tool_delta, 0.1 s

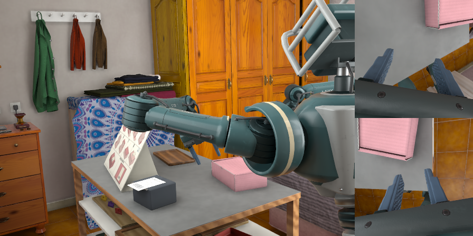R 365 342 1323, -28 96 8, 75 16 64, 36. L 91 343 1220, 38 91 18, 93 -38 -4, 66. Base. Camera 503, -1 16 99, 100 5 0

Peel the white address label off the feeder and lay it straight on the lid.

R516451516481516523500 L489445482492504486460 B500500500
